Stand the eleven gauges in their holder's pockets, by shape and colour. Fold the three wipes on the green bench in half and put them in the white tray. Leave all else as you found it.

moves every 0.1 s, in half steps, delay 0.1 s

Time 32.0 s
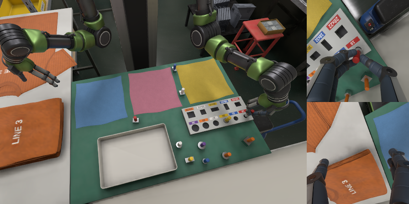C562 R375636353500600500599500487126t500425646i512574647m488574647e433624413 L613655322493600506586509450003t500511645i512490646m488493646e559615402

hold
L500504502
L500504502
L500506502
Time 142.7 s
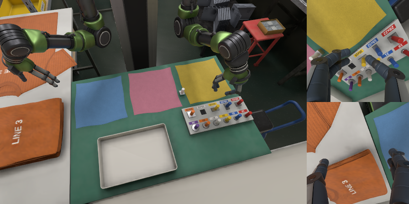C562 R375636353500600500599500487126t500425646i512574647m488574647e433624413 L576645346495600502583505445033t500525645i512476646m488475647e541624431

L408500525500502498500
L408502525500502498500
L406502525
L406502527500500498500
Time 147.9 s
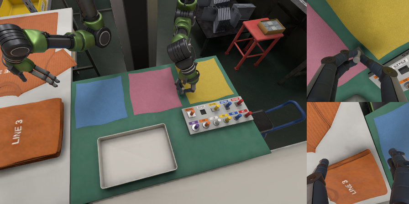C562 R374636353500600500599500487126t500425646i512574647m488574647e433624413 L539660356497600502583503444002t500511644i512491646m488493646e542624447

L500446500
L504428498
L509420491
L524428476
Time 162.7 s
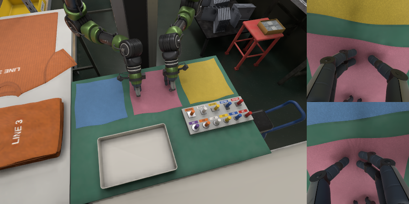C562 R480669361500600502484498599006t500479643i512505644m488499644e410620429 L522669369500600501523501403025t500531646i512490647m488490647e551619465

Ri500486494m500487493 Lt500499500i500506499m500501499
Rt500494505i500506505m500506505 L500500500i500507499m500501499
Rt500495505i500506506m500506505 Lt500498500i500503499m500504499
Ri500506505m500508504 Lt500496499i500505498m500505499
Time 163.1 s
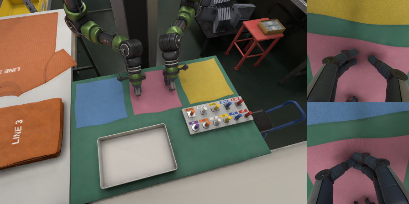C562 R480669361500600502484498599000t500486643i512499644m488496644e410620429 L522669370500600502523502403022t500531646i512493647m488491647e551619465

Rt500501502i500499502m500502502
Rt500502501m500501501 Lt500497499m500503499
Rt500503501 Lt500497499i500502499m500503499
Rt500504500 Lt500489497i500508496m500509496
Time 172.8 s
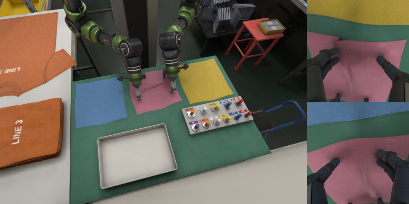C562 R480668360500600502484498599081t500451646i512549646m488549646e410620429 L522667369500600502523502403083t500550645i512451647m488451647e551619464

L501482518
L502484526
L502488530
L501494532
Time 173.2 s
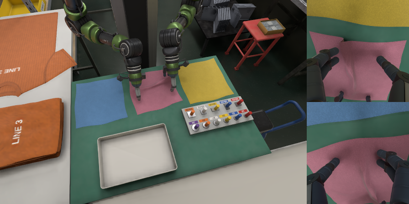C562 R480668360500600502484498599081t500451646i512549646m488549646e410620429 L522664373500600502523502403082t500550645i512451647m488451647e553618467

L501502532
L502510528
L500518522
L501522514
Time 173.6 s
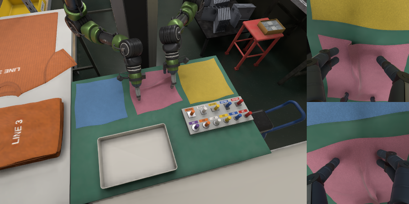C562 R480668360500600502484498599081t500451646i512549646m488549646e410620429 L523665377500600502523502403082t500550645i512451647m488451647e556617470

L499520508
hold
hold
hold
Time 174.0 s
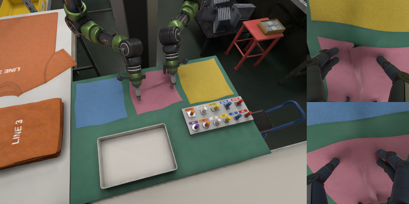C562 R480668360500600502484498599081t500451646i512549646m488549646e410620429 L522668378500600502523502403082t500550645i512451647m488451647e557616471

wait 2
L500502500
hold
L500504500
hold
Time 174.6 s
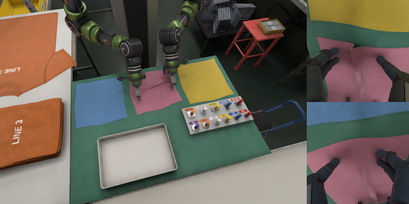C562 R480668360500600502484498599081t500451646i512549646m488549646e410620429 L523668378500600502523502403082t500550645i512451647m488451647e557616471

hold
L500502502
hold
hold
hold
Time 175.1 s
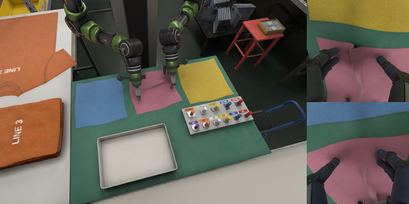C562 R480668360500600502484498599081t500451646i512549646m488549646e410620429 L523669378500600502523502403082t500550645i512451647m488451647e557616471

L500500500t500504500i500495500m500496500
L500502498t500513500i500487500m500487500
L500502496t500515500i500484500m500484500
L500504494
L501504492t500508499
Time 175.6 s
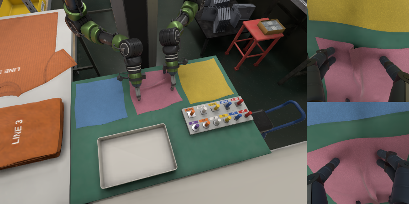C562 R480668360500600502484498599081t500451646i512549646m488549646e410620429 L523669378500600502523502403108t500562646i512438647m488438647e556616471

L501502490t500506500
L503502490
L503502490t500504500
L503502492t500502499
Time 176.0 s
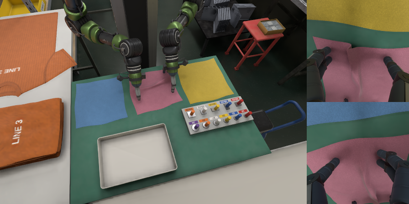C562 R480668361500600502484498599081t500451646i512549646m488549646e410620429 L523669376500600502523502403115t500567646i512435647m488435647e556617470

L503502492
L501502492
L501502492t500501499
L501502492
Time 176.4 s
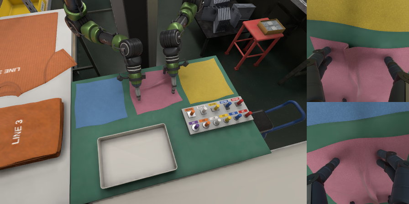C562 R480668360500600502484498599081t500451646i512549646m488549646e410620429 L523669375500600502523502403117t500568645i512435647m488435647e555617470

Lt500500499
hold
hold
Lt500500501
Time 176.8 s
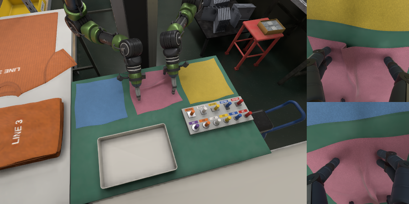C562 R480668360500600502484498599081t500451646i512549646m488549646e410620429 L523669374500600502523502403115t500567645i512435647m488435647e554617469

hold
hold
L500502500
L500504500
hold
hold
L500506500
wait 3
Lt500508500i500491500m500491500
L502506496t500510500i500489500
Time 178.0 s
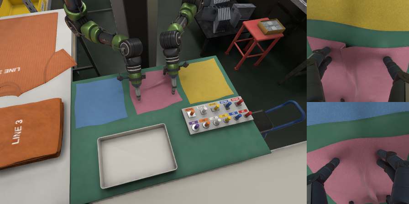C562 R480668361500600502484498599081t500451646i512549646m488549646e410620429 L523669374500600501523501403115t500566646i512434647m488434647e554617469

L502506494t500513498i500490499m500493499
R500500500 L503506490t500513496i500498500
L503506490t500511495i500502500
L503504490m500501500
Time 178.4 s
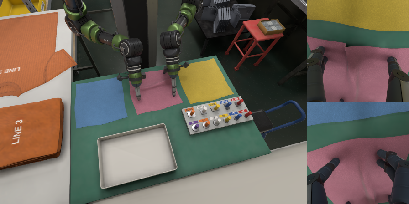C562 R480668361500600502484498599081t500451646i512549646m488549646e410620429 L524670373500600501523501403126t500579645i512423646m488425646e553618469

L503504490i500503501
L503504490t500501499i500503501m500502501
L503504492t500499500i500504501
L503504492t500497501
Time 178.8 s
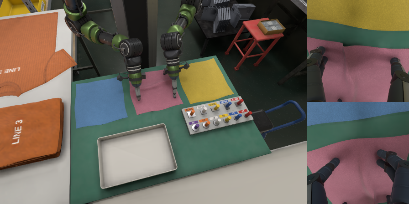C562 R480668361500600502484498599081t500451646i512549646m488549646e410620429 L524670372500600501523501403126t500581643i512424646m488425646e552618468

L503506492t500497501i500504501
L503506490t500497501
L503506490t500498501
L503506490t500498501i500502501
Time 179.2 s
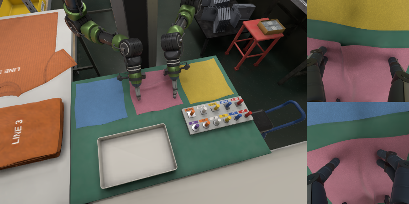C562 R480668361500600502484498599081t500451646i512549646m488549646e410620429 L524670370500600501523501403126t500576645i512427646m488425646e552619467

L503508490t500499501m500502501
L503508490
L503508492m500500501
Lt500503499m500499500
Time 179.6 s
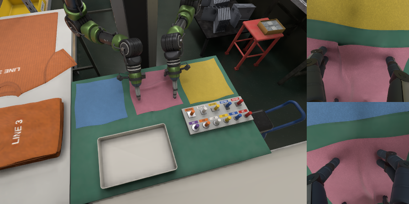C562 R480668361500600502484498599081t500451646i512549646m488549646e410620429 L525669369500600500523500403126t500572647i512427647m488426647e551619467

Lt500505498i500501501
Lt500506498
hold
Lt500506498m500501500
Lt500506497i500501500
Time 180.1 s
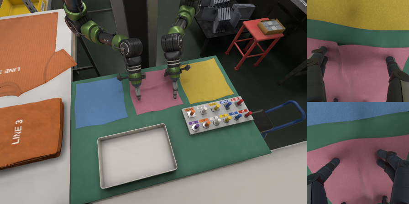C562 R480668361500600502484498599081t500451646i512549646m488549646e410620429 L525669369500600500523500403126t500573647i512427647m488425647e551619466

Lt500506497
L500508498
Rt500495500i500504500m500504500 Li500501501
L500502500i500501501
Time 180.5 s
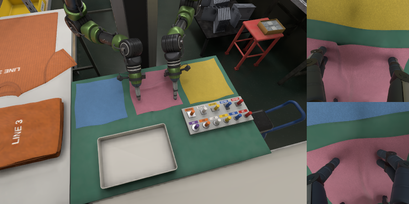C562 R480668361500600502484498599081t500450646i512549646m488549646e410620429 L525670369500600501523501403126t500577645i512426646m488425646e550619466

Rm500504500 L500498500t500501499
Ri500502500 L500492500
L500490500t500499500i500501500
hold
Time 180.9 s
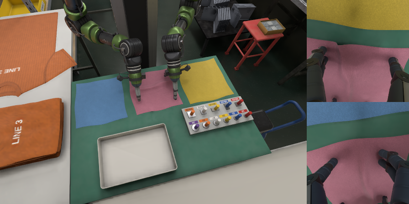C562 R480668360500600502484498599090t500446646i512553647m488553646e410620429 L525669369500600502523502403126t500578644i512426647m488426647e550619465

Lt500498501i500500499
Lt500498501i500499499
hold
Li500499500
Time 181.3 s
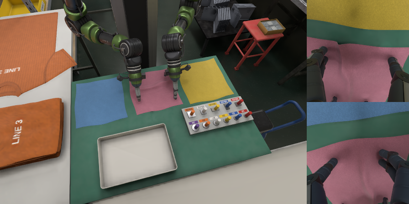C562 R480668360500600502484498599090t500446646i512553647m488553646e410620429 L525668369500600502523502403126t500576645i512427647m488426647e550619465

hold
Lt500493500i500507500m500506500
L500498502t500487500i500512500m500512500
L498498502t500488500i500512500m500511500
L498496502t500488500i500511500m500510500
L496496504t500488500i500511500m500511500
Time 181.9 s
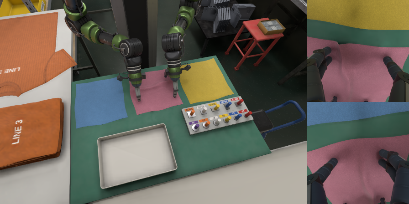C562 R480668360500600502484498599090t500446646i512553647m488553646e410620429 L525668369500600502523502403108t500563646i512438647m488438647e550619465

L496496504498502500500t500488500i500511500m500511500
R500500500498498500500 L494494506t500495500i500504500m500510500
L494494506t500496500i500504500m500504500
L494494506t500499500i500501500m500499500
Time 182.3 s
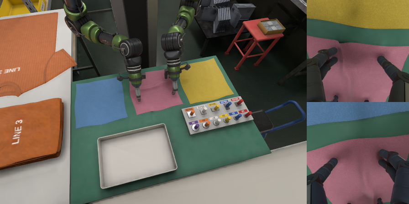C562 R480668360500600502484498599090t500446646i512553647m488553646e410620429 L524668369500600502523502403086t500552646i512448647m488449647e551619466

L494496506t500493500i500505500m500503500
R500500500 L494496506t500499500i500500499m500499500
L494498506498500500500t500493500i500505500m500505500
L494500504498502500500t500502500i500501500m500501500
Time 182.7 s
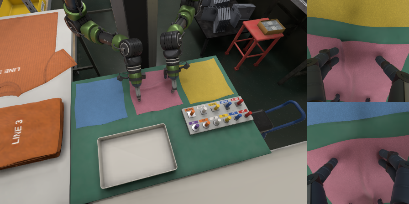C562 R480668360500600501483499599090t500446646i512553647m488553646e409620429 L523667370500600501522501403080t500548646i512451646m488451647e552619466

R500500500498498500500 L494504504t500502500
L496506504i500499500
L498506502
L498506502
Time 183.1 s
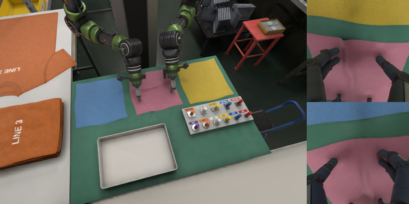C562 R480668360500600501483499598090t500446646i512553647m488553646e409620429 L522667370500600500521500402080t500549646i512453647m488452647e552619466

hold
R500500500
L500502500
hold
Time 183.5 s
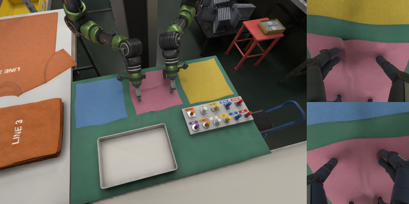C562 R480668360500600501482499598090t500446646i512553647m488553646e409620429 L522668370500600500521500402080t500549646i512452647m488452647e553619466

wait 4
R500500500 L500502502
R500504500 L500504502
R500506500 L500506502
R500508502 L500508500
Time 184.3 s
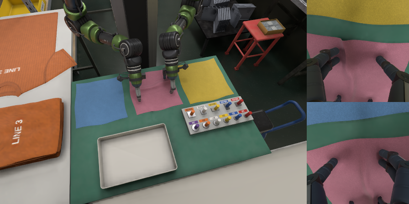C562 R480668360500600501482499598090t500446646i512553647m488553646e409620429 L522669370500600500521500402080t500549646i512452647m488452647e553619466

R500508502 L500510500
R500510502 L500510500
R500510502 L500510502
hold
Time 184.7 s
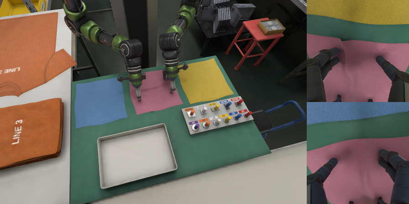C562 R480669360500600500482500598090t500446646i512553646m488553646e409620429 L522669370500600500521501402081t500549646i512452646m488452647e552619466

L500508502
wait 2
R500508500t500505500i500493501m500493501 Lt500494500i500506500m500506500
Rt500511500i500487501m500487501 Lt500488500i500512500m500512500
R500506500t500512500i500487500m500487500 Li500513500
